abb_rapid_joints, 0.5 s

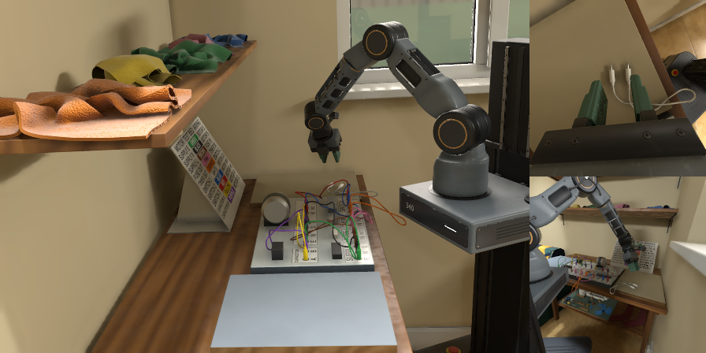R joints 63 39 100 -47 46 -76, 196 -483 134, -42 -32 -85, -73 68 10, 34. Torso joints 498. Base. Camera 1025 1191 676, -32 -90 -31, -93 35 -6
MoveAbsJ [62.9,39.0,99.8,-47.3,45.5,-76.2], vmax, fine, tool0;
g_MoveTo 33.7;
Set_torso [497.8];
Set_base [0.0,0.0,0.0];

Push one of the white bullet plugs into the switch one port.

MoveAbsJ [57.8,48.5,99.7,-75.9,53.7,-41.1], vmax, fine, tool0;
